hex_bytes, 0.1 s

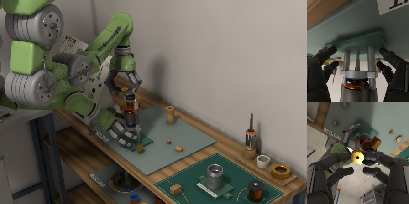R -143 723 1465, -5 99 -15, 95 0 -31, 21, tips 18 -19 131, 18 18 131, -18 18 131, -18 -17 131. L -128 885 1455, 75 66 10, -13 0 99, 92, tips 18 54 146, 18 -54 146, -18 -54 147, -18 54 147. Base. Camera 927, -2 46 89, 100 5 0

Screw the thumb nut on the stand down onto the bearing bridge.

7FF7CC7FC8747EBA80F8D80084A7DB8007977C480079A7C08008667C0800800800800800800230800800800800800800800800800800800800800800800
